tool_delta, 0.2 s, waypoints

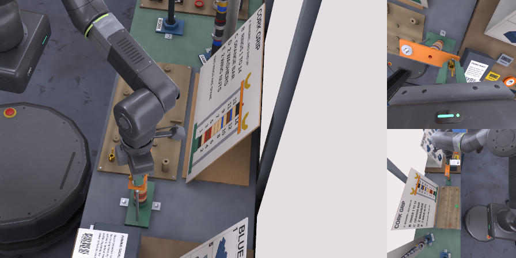R -43 1199 781, 0 100 -1, 30 -1 -95, 14. Base. Camera 1402, 6 79 61, 100 -7 0

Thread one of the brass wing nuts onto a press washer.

R501500501500501506523 B500500500
